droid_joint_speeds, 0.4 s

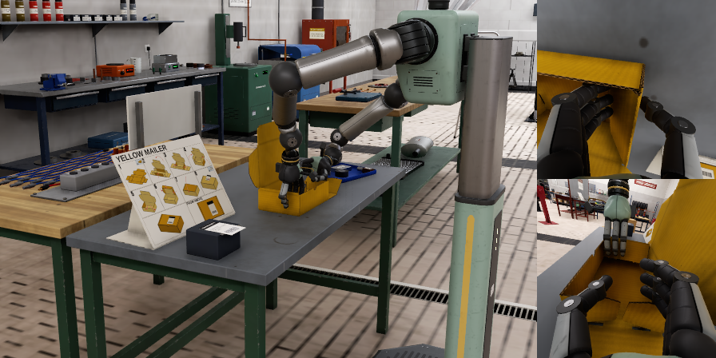R joints 44 30 -80 46 -37 64 89, 526 -82 86, 0 99 -14, 97 4 26, 40, tips 0 -30 145, 23 28 147, 0 28 147, -23 28 147. L joints 73 34 -111 94 -47 -16 56, 493 122 46, 11 -18 -98, 0 98 -18, 35, tips 0 26 144, 23 -30 146, 0 -27 146, -23 -27 146. Torso joints 877. Base. Camera -503 2035 661, 48 -85 -24, -87 -49 0

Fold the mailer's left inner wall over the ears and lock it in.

[0.00, 0.00, 0.00, 0.00, 0.00, 0.00, 0.00, 0.65, 0.000, 0.000, 0.000, 0.000, 0.000, 0.000, 0.000, 0.000, 0.000, 0.000, -0.002, -0.001, 0.03, -0.12, -0.09, -0.02, -0.07, -0.17, 0.13, 0.91, 0.000, -0.016, -0.006, 0.000, 0.013, -0.003, 0.000, 0.013, -0.003, 0.000, 0.013, -0.003, -0.001, 0.000, 0.000, 0.000]
